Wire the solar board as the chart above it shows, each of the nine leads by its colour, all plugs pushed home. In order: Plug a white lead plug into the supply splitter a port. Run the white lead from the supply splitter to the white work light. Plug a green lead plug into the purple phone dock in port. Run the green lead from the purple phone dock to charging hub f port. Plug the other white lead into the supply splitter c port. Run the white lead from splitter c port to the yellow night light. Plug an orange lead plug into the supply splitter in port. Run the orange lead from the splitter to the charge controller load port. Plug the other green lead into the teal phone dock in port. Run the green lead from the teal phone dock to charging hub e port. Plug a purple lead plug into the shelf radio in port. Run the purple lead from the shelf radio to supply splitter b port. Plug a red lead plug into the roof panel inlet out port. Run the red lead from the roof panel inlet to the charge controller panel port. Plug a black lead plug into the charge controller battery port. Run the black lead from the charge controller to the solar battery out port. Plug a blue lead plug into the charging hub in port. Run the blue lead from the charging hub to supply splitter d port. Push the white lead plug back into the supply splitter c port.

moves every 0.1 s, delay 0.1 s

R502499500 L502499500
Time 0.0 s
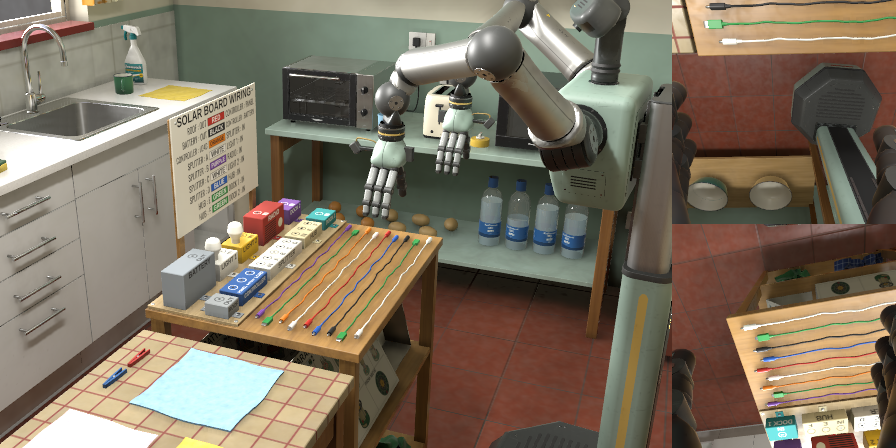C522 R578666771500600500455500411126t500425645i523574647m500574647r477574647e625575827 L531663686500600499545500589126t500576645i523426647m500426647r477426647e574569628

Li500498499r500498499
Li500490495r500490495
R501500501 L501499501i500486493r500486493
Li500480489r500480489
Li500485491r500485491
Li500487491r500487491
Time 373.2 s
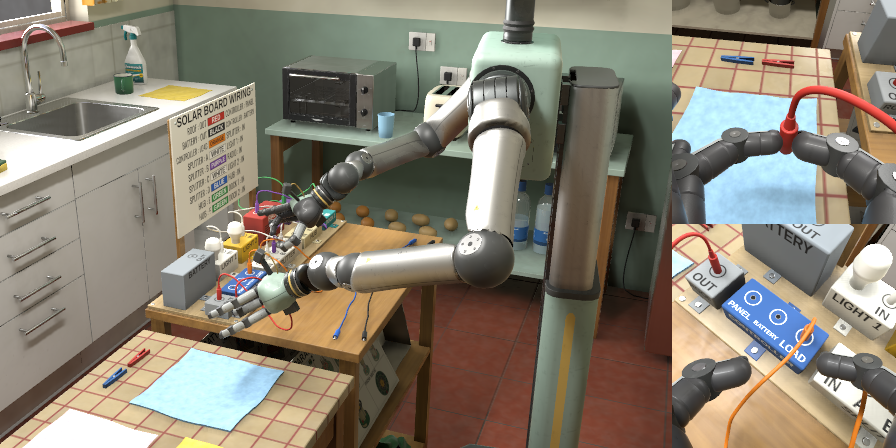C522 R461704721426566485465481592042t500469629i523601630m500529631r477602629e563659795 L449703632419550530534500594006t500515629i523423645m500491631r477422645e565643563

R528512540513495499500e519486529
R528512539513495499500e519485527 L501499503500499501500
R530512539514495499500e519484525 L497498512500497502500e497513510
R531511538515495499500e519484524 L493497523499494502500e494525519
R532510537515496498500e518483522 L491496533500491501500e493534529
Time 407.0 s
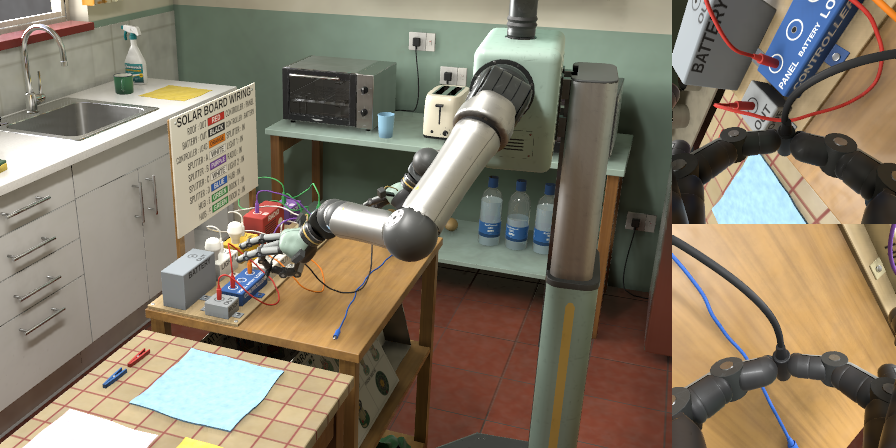C522 R527715767448585510447459574005t500486628i523578645m500510632r477578645e629664816 L458707690433568530574564521005t500513628i523422645m500490632r477422645e535646594

R467493483488501510500t500506496 L458489519518501497500
R468494483488500509500t500507496m500490494 L460490519517501497500
R468493483488500509500t500508495m500488492 L462491518517501496500e485504521
R468493483488500508500t500506496m500491494r500499501 L464491517517501495500e484503522
R468493484488499508500t500507495m500489493 L466492516517501494500e484503524
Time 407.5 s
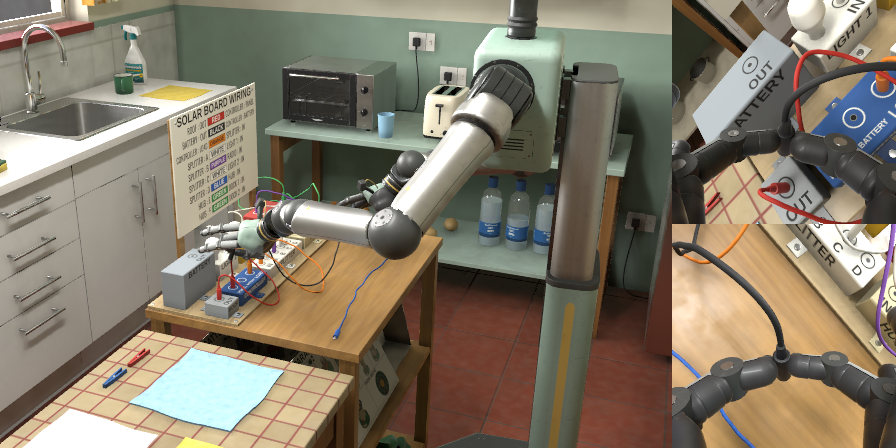C522 R508711757435575493454468583005t500487628i523577645m500510632r477578645e629675798 L435702701437558552578550538005t500513628i523422645m500490632r477422645e528649604

R469493485487499508500t500507496m500490494 L470494514516501494500e485503525
R471492486487498507500t500508495m500488493 L472494513516500493500e485502527
R473492487487498506500t500507496m500490494 L476496511515500492500t500488492i500501500m500519488r500501501e484500528
R474492489486498505500t500508495m500488493 L478497510515501491500t500492495i500501501m500513493r500502501
R476492490486497505500t500506496m500491495 L481498509515501491500t500494496m500510494
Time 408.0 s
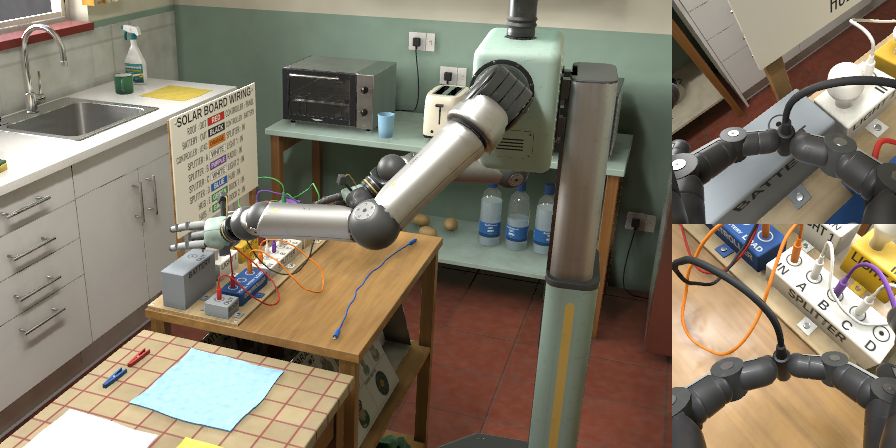C522 R491707748426563475455483588005t500487628i523577645m500510632r477577646e619679790 L418699709445547569583526549005t500513628i523422645m500490632r477422645e520650618

R478491492487496504500t500508495m500489493 L485499508513501491500r500501500
R485493495490497503500t500506496m500491495 L490499506510501492500
R491494497492498502500t500507496m500490494 L493498504507500494500r500499500
R497497499496499501500t500506496m500491495 L498498501503500497500
R500498500
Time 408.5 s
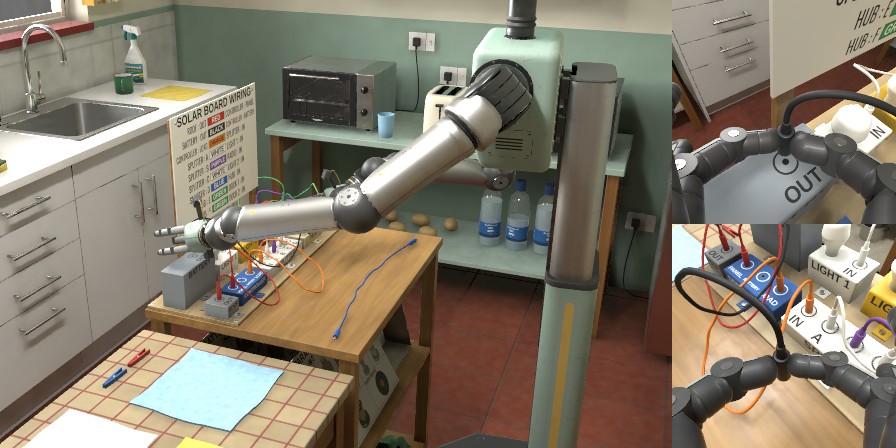C522 R480703744424551459452499587005t500487628i523577645m500510632r477577646e610680788 L409698713453538580586501550005t500513628i523423646m500490632r477423645e513647631

hold
R501499500
hold
hold
L503502501497501501500t500493495i500499499m500512493
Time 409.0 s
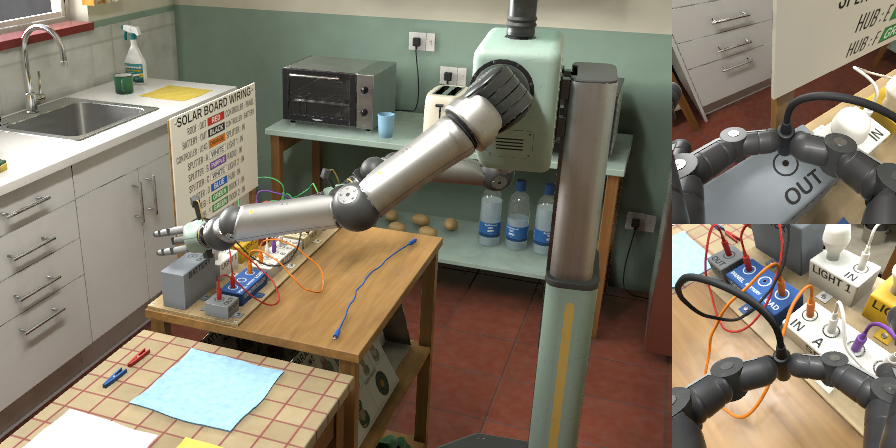C522 R480703744424550458451500587005t500487628i523577645m500510632r477577646e610680788 L409698713453538580587500550005t500513628i523423646m500490632r477422646e512647631

L505506501494502501500t500492495
L504508501
L502508502
L501505503
L501500502
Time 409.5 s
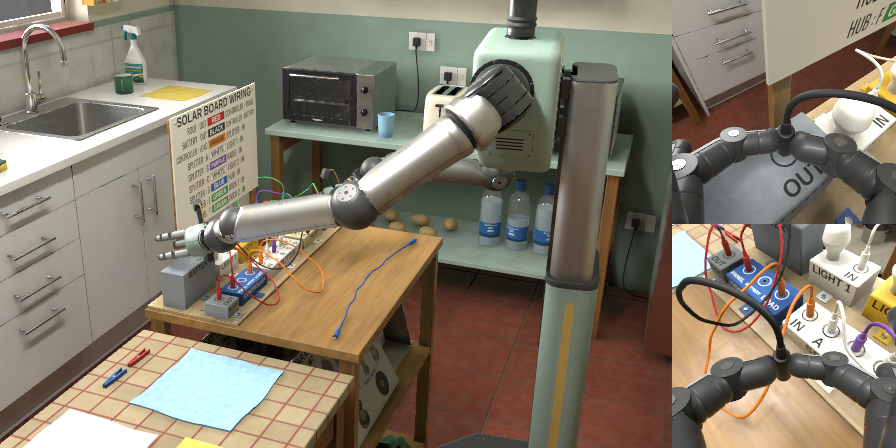C522 R480703744424550458451499587005t500487628i523577645m500510632r477577646e610680788 L410702713455542579587503549005t500513628i523422645m500490632r477422646e511646633

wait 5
L502498500
hold
hold
hold
L501501501499500501500
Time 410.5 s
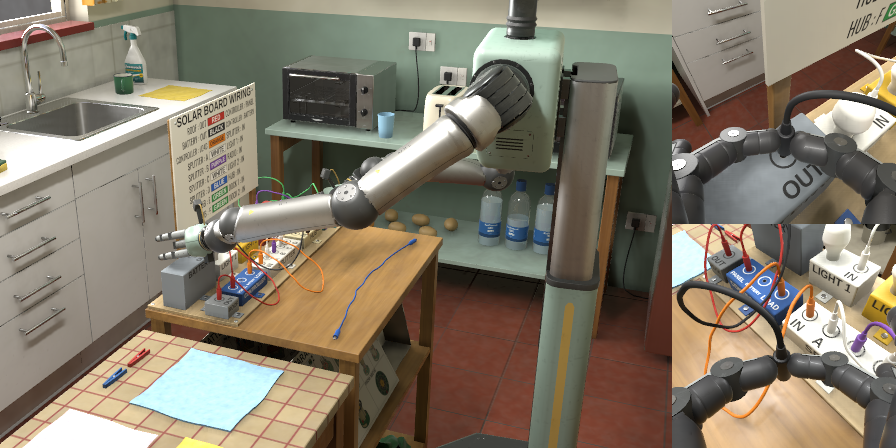C522 R480703744424550458451499587005t500487628i523577645m500510632r477577646e610680788 L410702713455542579587503549005t500513628i523422645m500490632r477422646e511646633

L501503502499501502500
L501502502
L500501501
L501502500
L502502500
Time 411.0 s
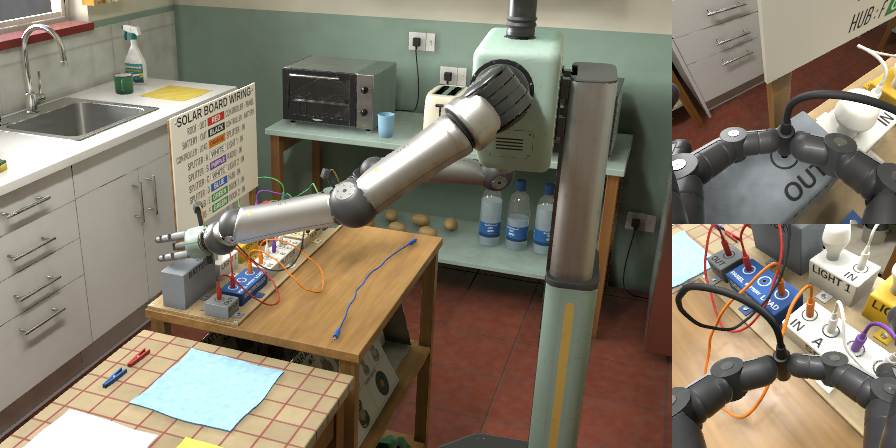C522 R480703744424550458451499587005t500487628i523577645m500510632r477577646e610680788 L409704714455541579588505548005t500513628i523422645m500490632r477422646e511646635

hold
hold
L502500500
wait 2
Lt500491494m500514491
L501500500499500500500t500490493m500517489
L501501500t500488492m500519488
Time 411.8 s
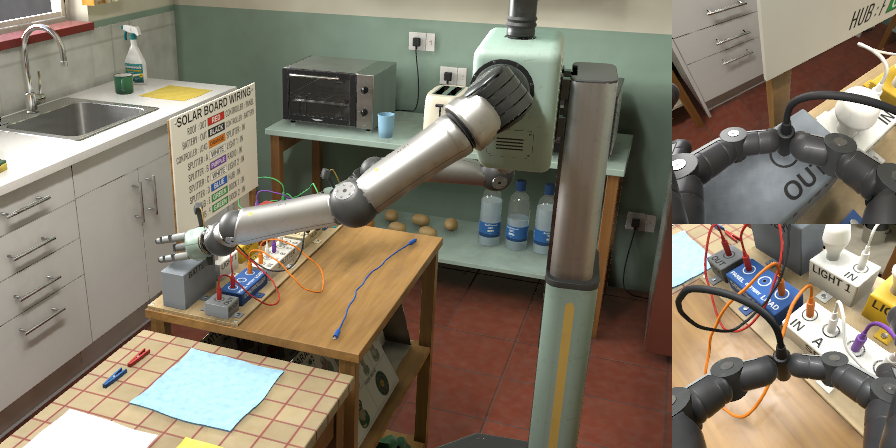C522 R480703744424550458451499587005t500487628i523577645m500510632r477577646e610680788 L410705714454542579588505548005t500513628i523422645m500490632r477422646e511646635

L502502499t500487491m500521486
L502503499t500486490m500523484
L502504500t500485489m500524482
L502504500
hold
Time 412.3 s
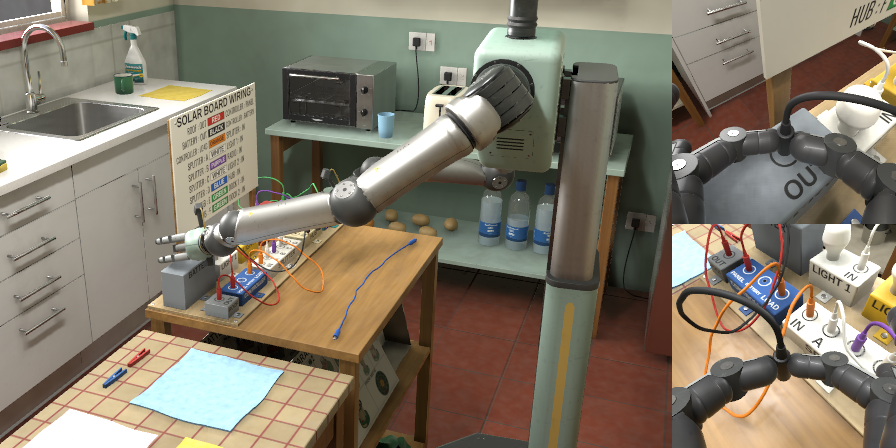C522 R480703744424550458451499587005t500487628i523577645m500510632r477577646e610680788 L410705714454542579588506548005t500513628i523422645m500490632r477422646e511646636

hold
L502501500t500486491m500523484
L502499500t500490493m500517489
Lt500496498m500506497
Lt500501500m500500501
Lm500499500
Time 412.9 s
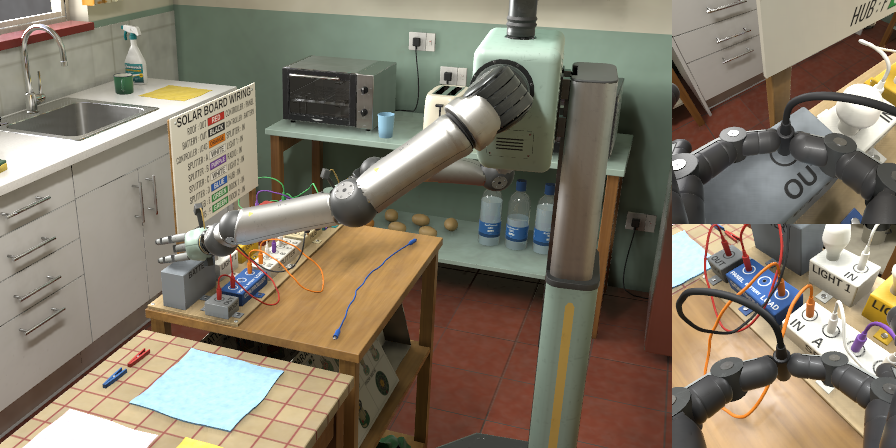C522 R480703744424550458451499587005t500487628i523577645m500510632r477577646e610680788 L410705714454542578588506548005t500513628i523422645m500490632r477422646e511646636

Lt500501500
L501498501t500502500m500498500
Lt500504500m500496500
Li500493497m500494499r500493496
Lt500502500i500486493m500496498r500486492
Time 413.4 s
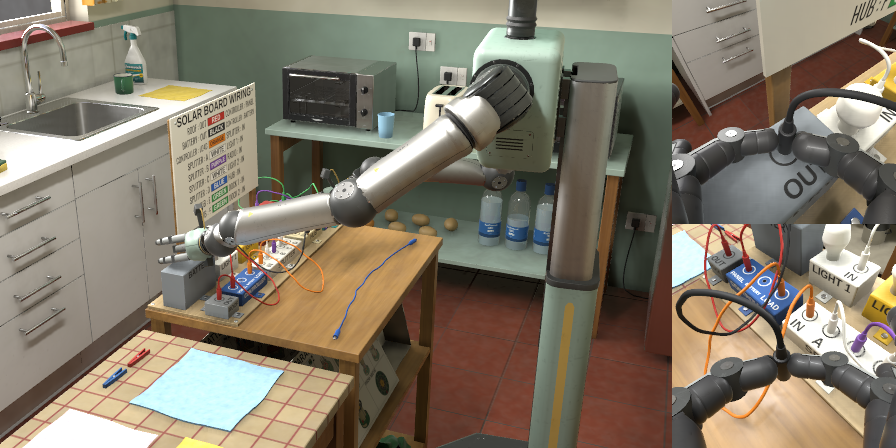C522 R480703744424550458451499587005t500487628i523577645m500510632r477577646e610680788 L410706714455542578588506548009t500515628i523422645m500488633r477422646e511646636

Li500486492r500483490
L502498500i500484489m500500499r500487491
L501495500501500501500t500500501r500488492
L501492501502500502500i500491493r500491493
L500492502503500502500i500495496
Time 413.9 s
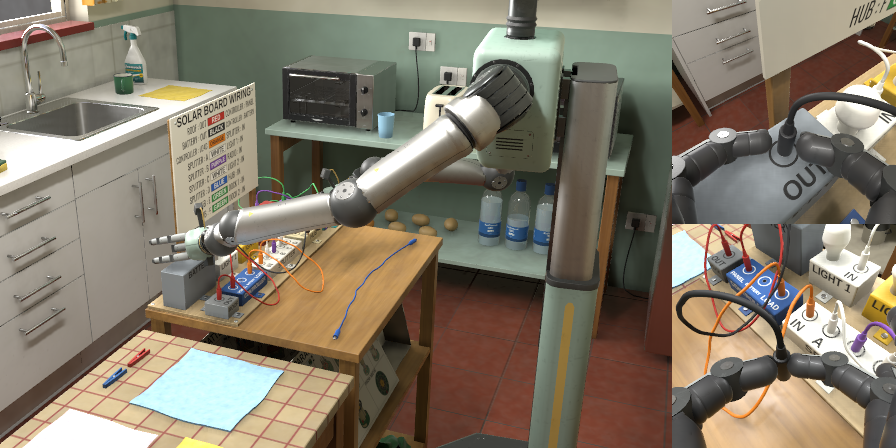C522 R480703744424550458451499587005t500487628i523577645m500510632r477577646e610680788 L409705714454541579588506548015t500517628i523403634m500484631r477404635e511646636

L500495503503500502500i500497497
L500497502
Lr500499499
Li500496497
Li500496496
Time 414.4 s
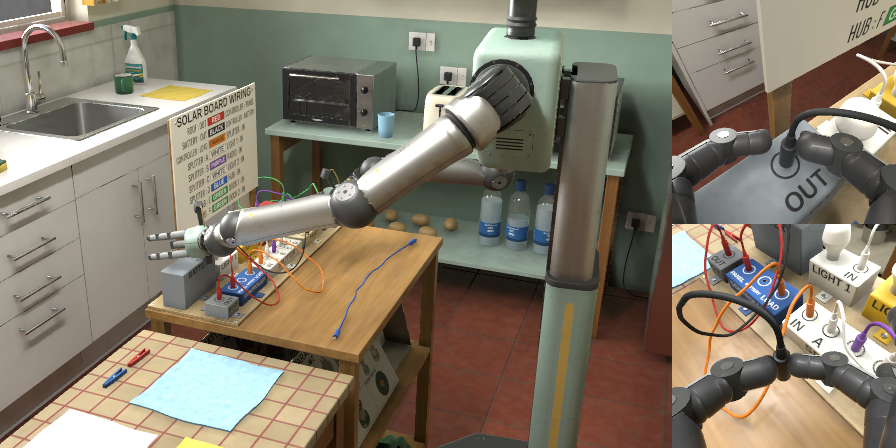C522 R480703744424550458451499587005t500487628i523577645m500510632r477577646e610680788 L409703715453537580587506548015t500517629i523401632m500485631r477398630e511647636

hold
L502499502i500499499
L502499504t500498500m500502500
L502499504t500495500m500505500
Lm500505500
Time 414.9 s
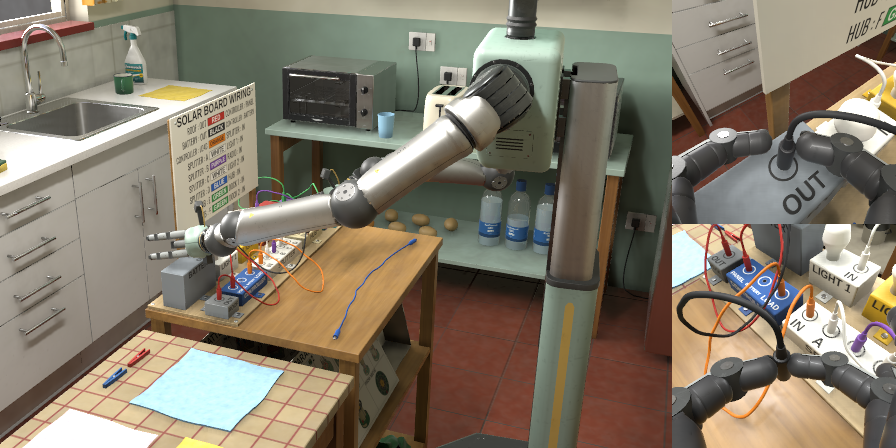C522 R480703744424550458451499587005t500487628i523577645m500510632r477577646e610680788 L409703716453537580588506548015t500517629i523397629m500485631r477398629e511647636

Lt500496500m500505500
L502498499t500496500m500505500
Lt500501499m500501499
Lt500498498i500502502m500505497r500502502
Lt500497497i500506505m500506495r500506505
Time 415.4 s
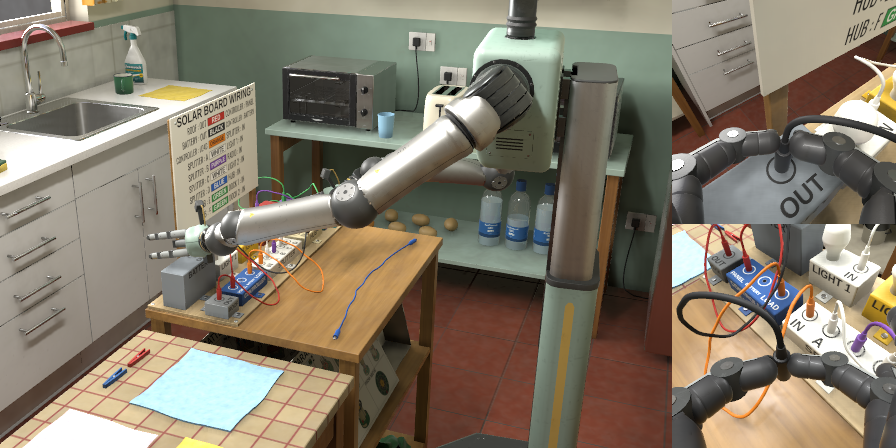C522 R480703744424550458451499587005t500487628i523577645m500510632r477577646e610680788 L409703716453537580587506548005t500513630i523397629m500490631r477398629e511647636

hold
L500500500t500496498i500506505m500506497r500506505
L500501499i500506505r500506505
L501503498t500496498i500506505r500507505
L502506498t500495498i500507505m500508496r500507505
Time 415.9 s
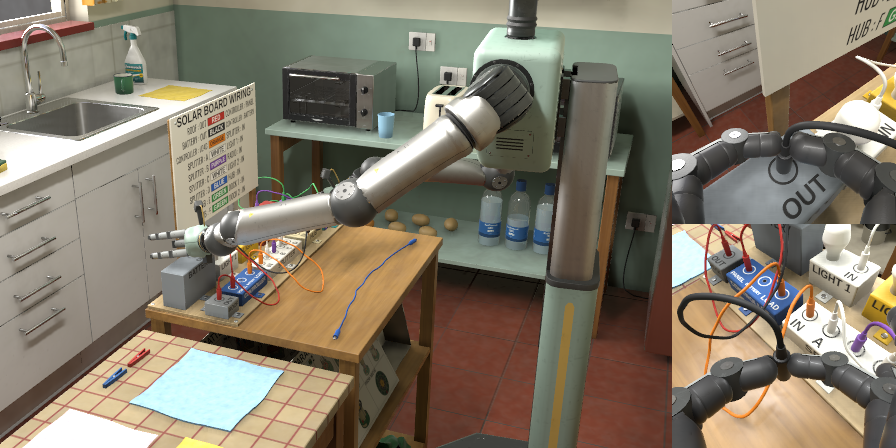C522 R480703744424550458451499587005t500487628i523577645m500510632r477577646e610680788 L409703716453537580588506548003t500512628i523404635m500492629r477404635e511647637

Lt500494497m500510495r500506504
Lt500493497m500511494r500507504
Lt500492496i500502501m500512493r500505503
Li500503501m500513493r500504502
Li500503502r500504502
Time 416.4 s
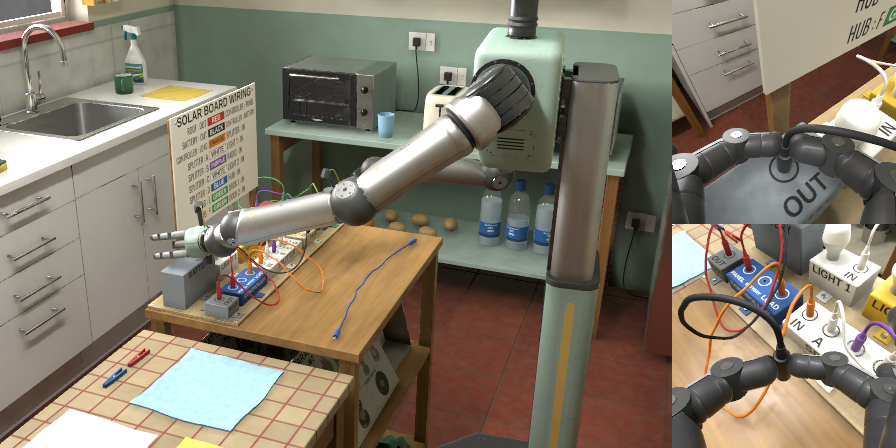C522 R480703744424550458451499587005t500487628i523577645m500510632r477577646e610680788 L409703716453537580587507548001t500512627i523412640m500493629r477414642e511646638

Lt500492496i500504502
L502505499i500505503r500503502
L501505500i500502501r500503501
L500505501i500502501
L501507501
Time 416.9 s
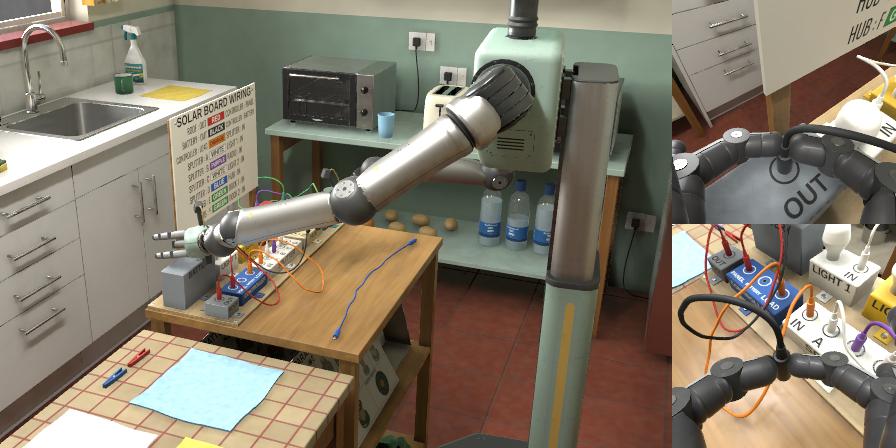C522 R480703744424550458451499587005t500487628i523577645m500510632r477577646e609680788 L408703716453537580587507548001t500511627i523417643m500493629r477420644e510646638

L502509499r500502501
L503510497
L503512496i500502500
L503513496
L503511497
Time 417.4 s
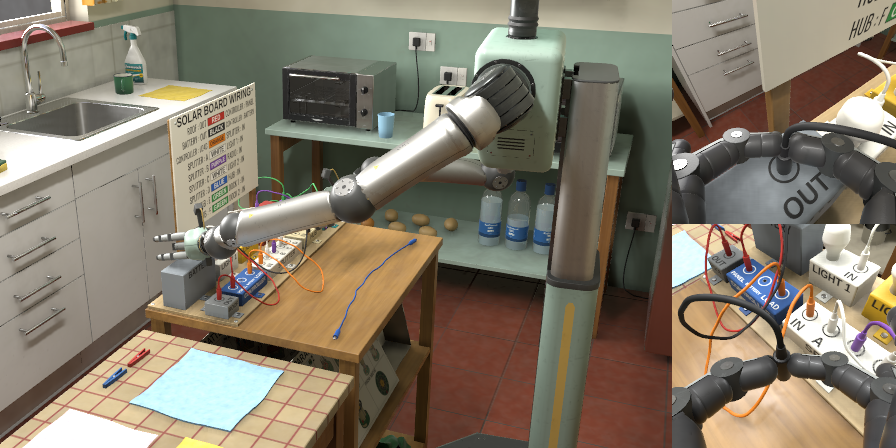C522 R480703744424550458451499587005t500487628i523577645m500510632r477577646e609680788 L408704716453537580588507548001t500511627i523420644m500493629r477422645e510646640

Li500502501
L503511496
hold
hold
L502505498t500490495m500516490
L502500500m500517489
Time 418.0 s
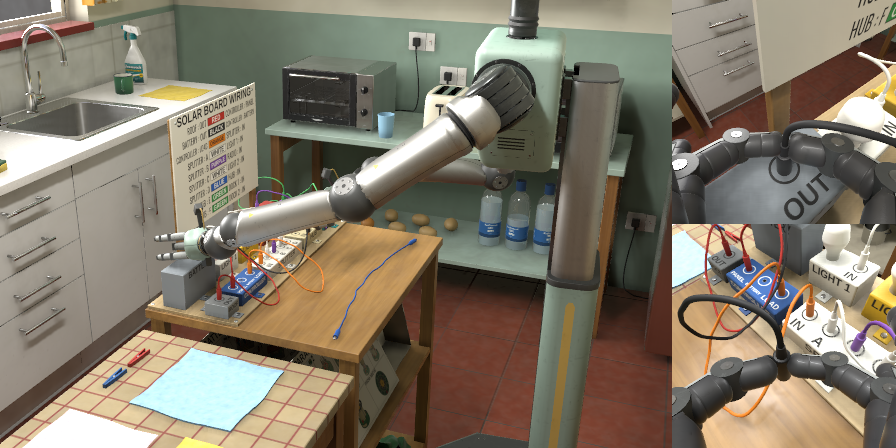C522 R480703744424550458451499587005t500487628i523577645m500510632r477577646e609680788 L408705716453537580588507548001t500511627i523422645m500493629r477422645e510646641

L502499500t500494497i500494497m500511493r500493497
Lt500501500i500486492m500500498r500483490
Lt500507502i500482489m500492501r500482489
Lt500507502i500483489m500490501r500486490
Lt500507502i500487490m500490502r500488491
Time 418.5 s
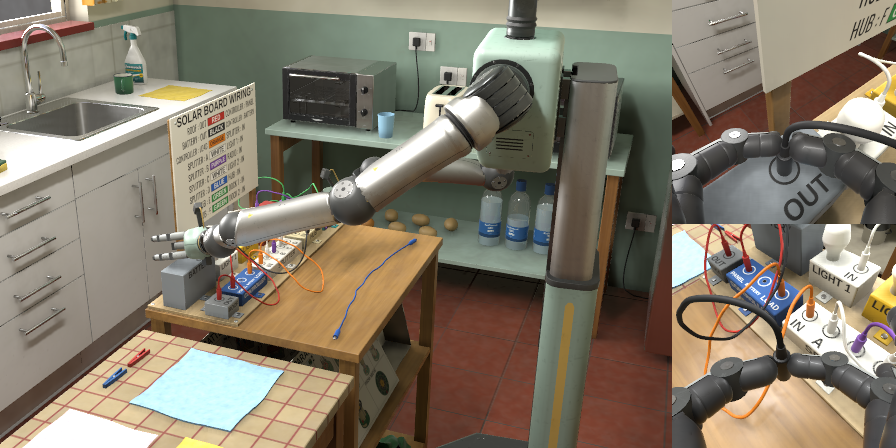C522 R480703744424550458451499587005t500487628i523577645m500510632r477577646e610680788 L408704716453538580587506548005t500513627i523411639m500491629r477409638e510646639

Lt500504501m500495501
Lt500501500m500499500
L502498499t500501500
L506496493t500504500m500497500
L511493484498500499500t500508500m500493500
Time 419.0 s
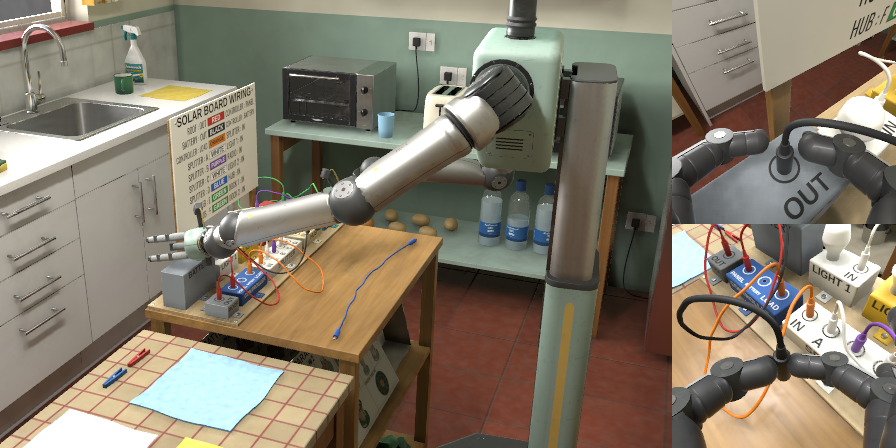C522 R480703744424550458451499587005t500487628i523577645m500510632r477577646e610680788 L408705716453537580587506548018t500519629i523398629m500483630r477398630e510647639

L515489477494500497500t500511501m500490500
L517485473491500495500m500491500e506492462
L516482475489499495500
L515481478486498497500t500503500
L513489486486497502500t500502500
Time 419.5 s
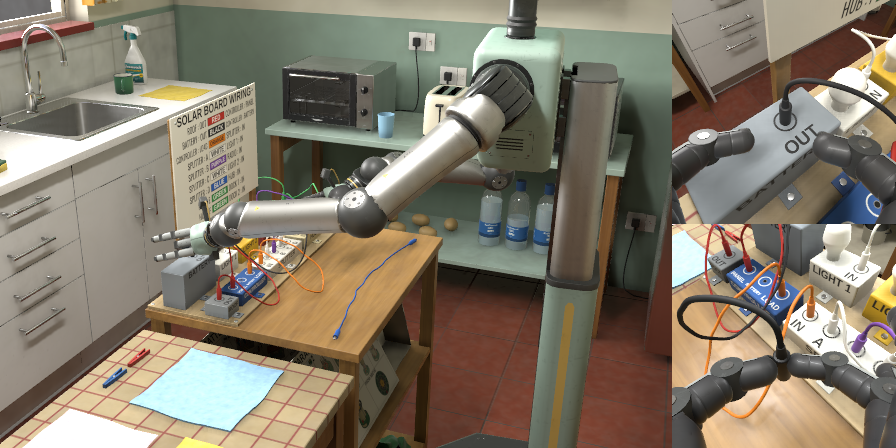C522 R480703743424550458451499587005t500487628i523577645m500510632r477577646e610680788 L415699704455550574587507548039t500529629i523398629m500472631r477398630e515645620

L510498493487496508500
L509504497487496510500t500501500
Rt500507495m500492496 L509505497486496511500
L510506496486496510500
L512506495485497510500
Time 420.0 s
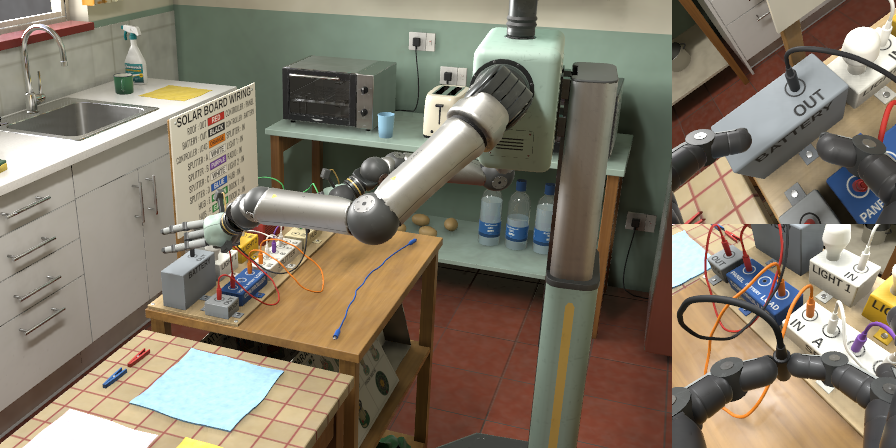C522 R480703744424550458451499587005t500487628i523577645m500510632r477577646e610680788 L420698699443561555581531550042t500531629i523398629m500471631r477398630e520645611

L513505494485497509500
L514506494485497509500
L516506494484498508500e502500496
R499499499499500500500 L519505493484498507500e501499496
R492496494498499500500 L520503491484497507500e502499497
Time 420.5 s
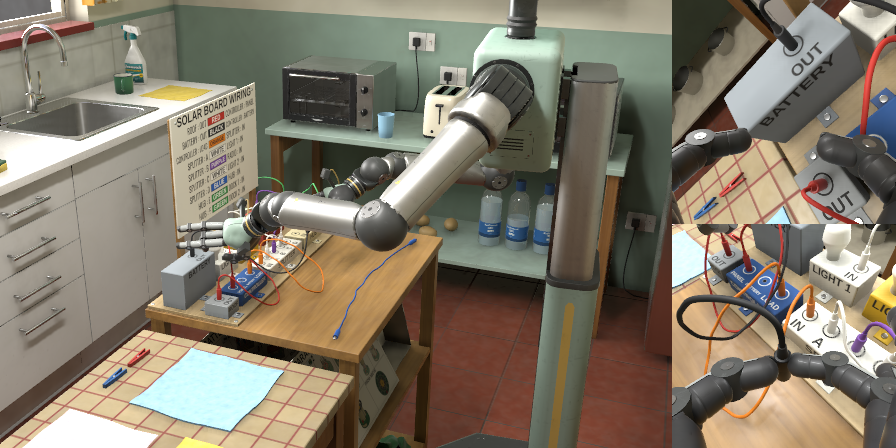C522 R480703744424550458451499587005t500487628i523577645m500510632r477577646e610680788 L428702695430563533571557541042t500531629i523398629m500471631r477398630e523647608

R484493489497498500500 L523504490483497506500
R477490484496497499500 L528503489482497504500
R474489481496497499500 L530502487483497503500
R472488479496498500500 L535501485482497501500
R473490478497498501500 L538500484482496500500t500497500m500502500
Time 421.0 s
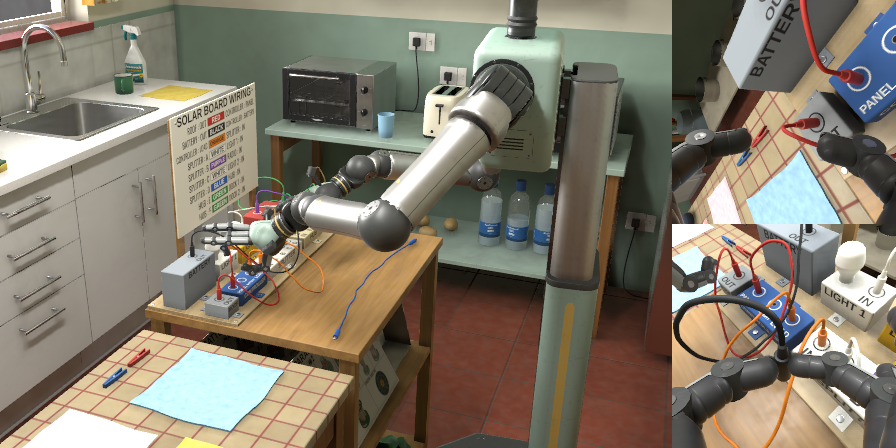C522 R470699737427548452448505585005t500487628i523577645m500510632r477577646e597680785 L441704689423563510563574523042t500531629i523398629m500471631r477398630e525646605

R473492478498498501500 L541499485483496498500t500494500m500505500
R472495478498499501500m500490495 L543499484483497496500m500509500
R473500478498500503500t500506496m500491495 L545499483483497493500m500505500
R474505479499501504500t500507496m500489494 L545498483484497492500t500497500m500505500
R476512479500502504500t500509494m500487492r500501499 L545498483485497490500m500504500e524526501
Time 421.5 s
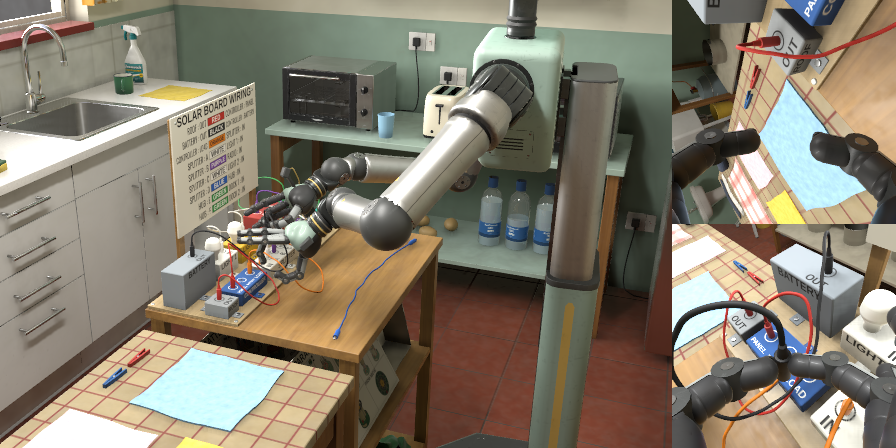C522 R454697724427544448446508584005t500487628i523577645m500510632r477577646e582677777 L463704679427566484567574502030t500526629i523398629m500478631r477398630e526645603

R478518482500503505500t500510494m500485491 L542497484485497489500t500497500e526527503
R482525485500504506500t500511493m500483489 L539497485486497488500t500497500e524525506
R486527488501504507500t500512492m500481487 L533496487488497488500t500496500e518519507
R491524492501503505500m500480487 L525497491490497490500t500499499i500500501m500503499e513516508
R495518496501503504500 L518497494493498492500t500496497i500502502m500509496r500502502e509512508
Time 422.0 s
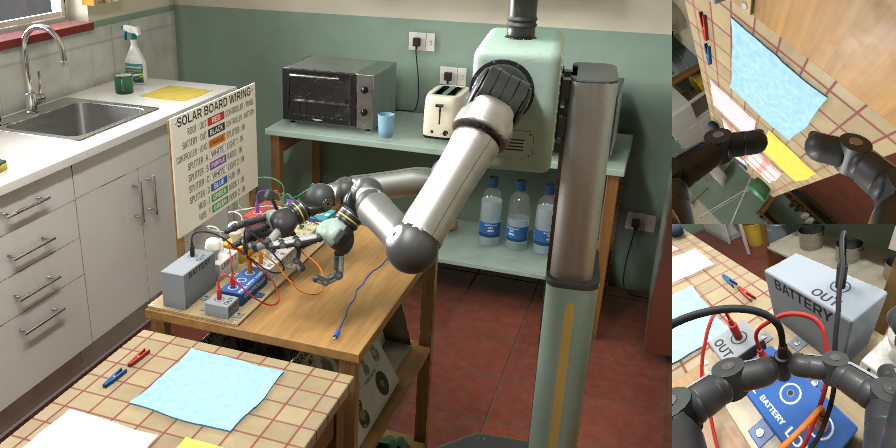C522 R442707714420537452449502586005t500487628i523577645m500510632r477578645e574675767 L485703669443573463581557489023t500522629i523398629m500482631r477398630e539657603

R499509498t500511493m500482488r500499500 L509498497496499496500t500498499i500500501m500499500r500499499
Rt500507497i500499500m500485490r500498501 Lm500498501r500499499
R501499501t500505498m500488492r500499501 L501499501i500499499
Lt500500501m500498501
Rt500506497i500501500
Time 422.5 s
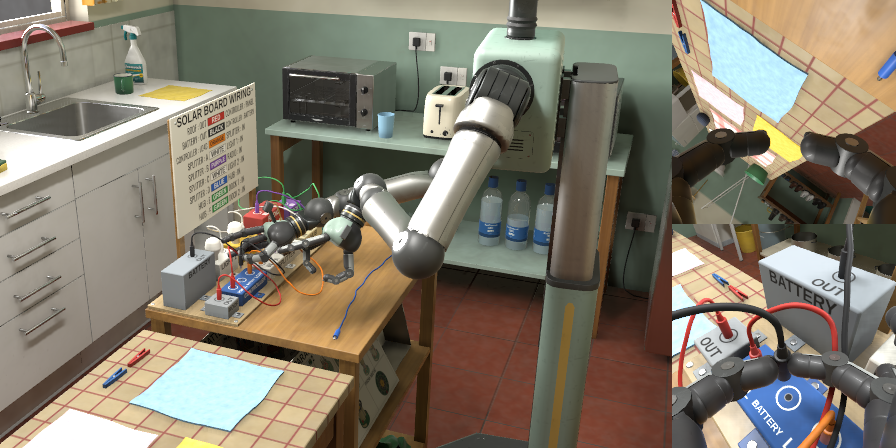C522 R440713713418534454451500587005t500487628i523576645m500510632r477577645e573675764 L490703667449575458585550486019t500520628i523398629m500483630r477399630e541660605

hold
R501498500
hold
R501498501
hold
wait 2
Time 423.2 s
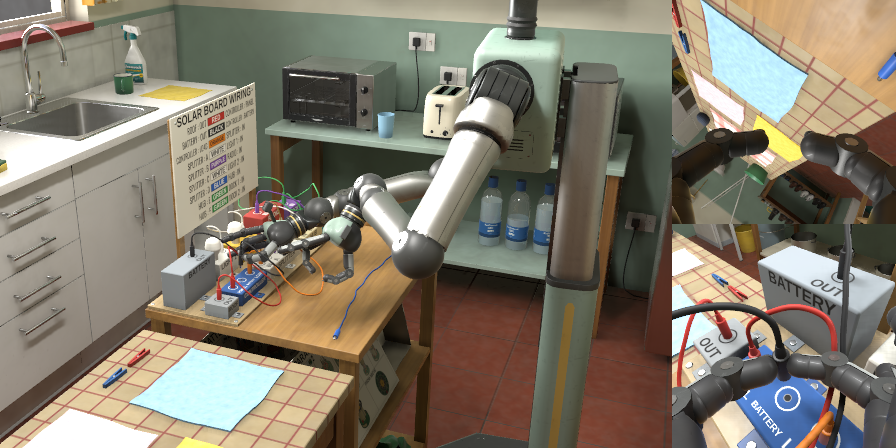C522 R440712713418535454451500587005t500486629i523577645m500510632r477577646e573675764 L490703667449575457585550486020t500520629i523398629m500482630r477399630e541660605

R502502502501496499500t500507496m500487492r500501499
R503507503501493497500
R503509504501492497500t500508496m500486491
R502508503502492497500m500487492
R501508501501494498500
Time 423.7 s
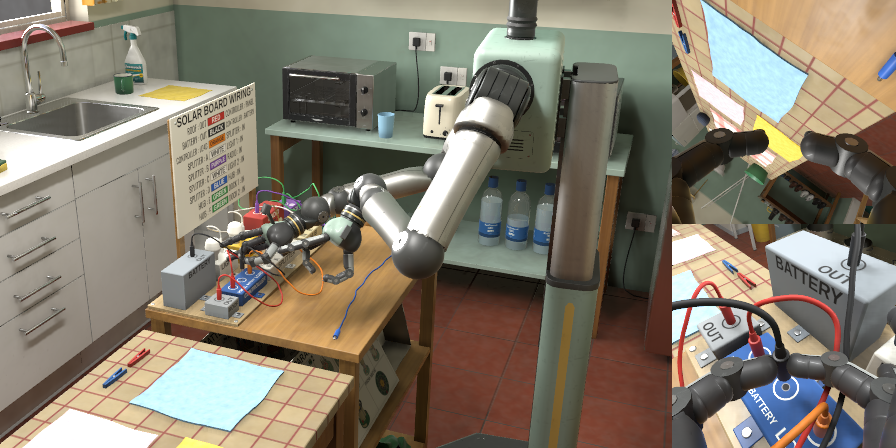C522 R441716714424538447443500582005t500486629i523577645m500510632r477578645e570673768 L490703667449575457585550486020t500520629i523398629m500482630r477399630e541660605

R500508499
R501505499
hold
hold
hold
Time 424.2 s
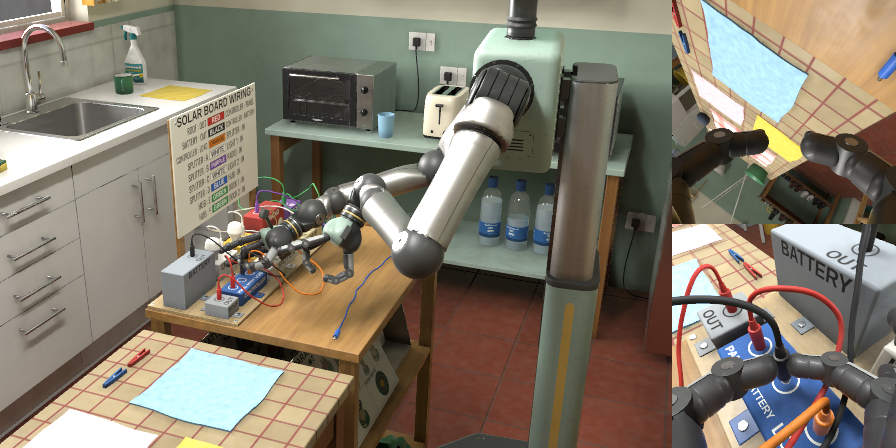C522 R441719714427540445440500580005t500487629i523577645m500510632r477578645e566671769 L490703667449575458585551486020t500520629i523398629m500482630r477399630e541660605

hold
R500502500499501500500
R499504499
R499503499
R500502500
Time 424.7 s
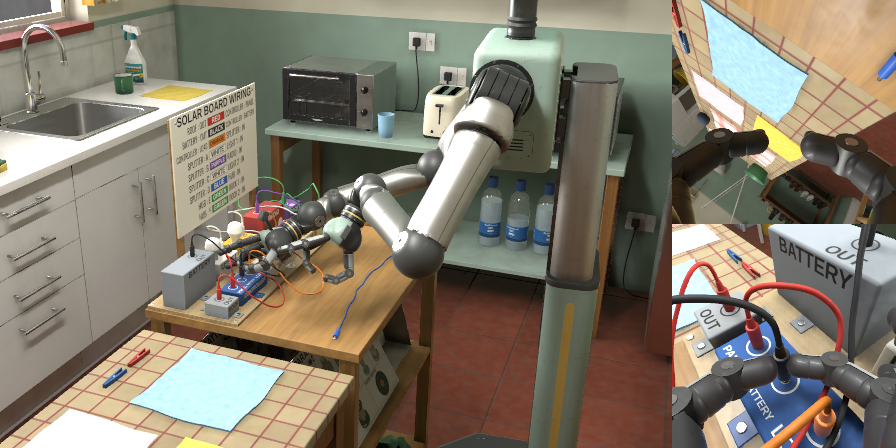C522 R440720713426539445441501581005t500487629i523577645m500510632r477578645e566671768 L490703667449575457585550486020t500520629i523398629m500482630r477399630e541660605

R501503501
R502503501
Rt500508495m500485491
Rt500510494m500483489
Rt500511493m500481487
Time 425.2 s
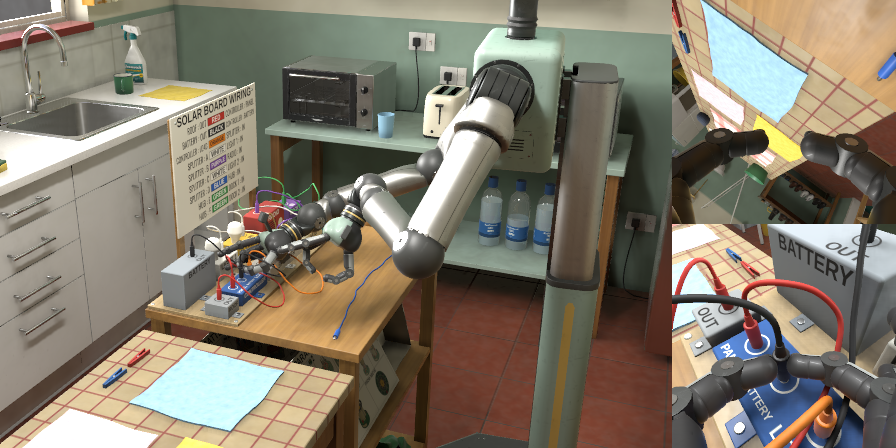C522 R440721713426539445441501581005t500487629i523577645m500510632r477578645e565670767 L490703667449575457585551486020t500520629i523398629m500482630r477399630e541660605

Rt500513492m500479485
R501501501499500500500t500515490m500476482
R502501501497500503500m500475481
R502501502495499506500
R502502502496499505500
R502503501
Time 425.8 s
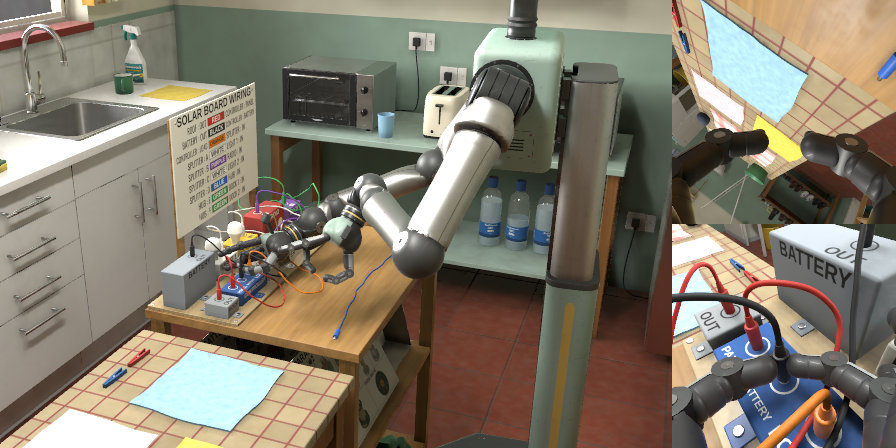C522 R440721714425532443440502580005t500486629i523577645m500509632r477578645e565670767 L490703667449575458585551486020t500520629i523398629m500482630r477399630e541660605

R501505501
R501506501
hold
hold
R501502501m500476483
R501500501t500514491i500501500m500478484
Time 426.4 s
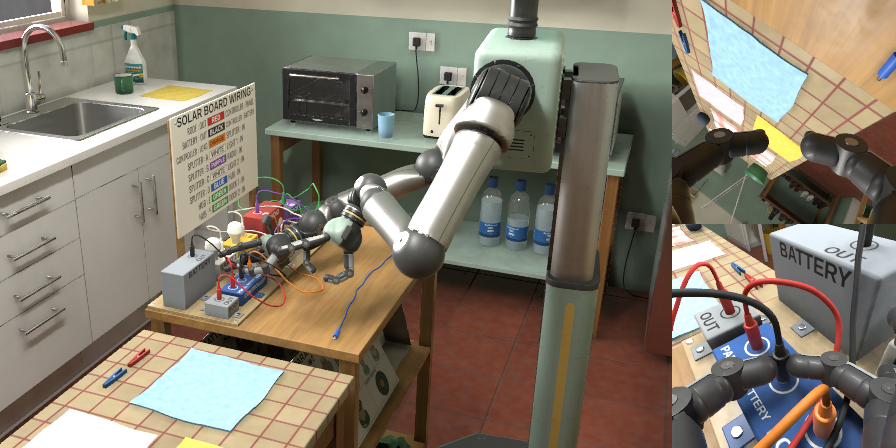C522 R440722714424531443440502580005t500486630i523577645m500509632r477578645e564670767 L490703667449575457585551486020t500520629i523398629m500482630r477399630e541660605

R500499501t500510493i500507497m500484488r500506497
Rt500503497i500514492m500496495r500514492
Rt500498499i500518488m500505498r500519489
R501499501t500497499i500514491m500506499r500522486
Rt500496500i500512492m500506500r500522484
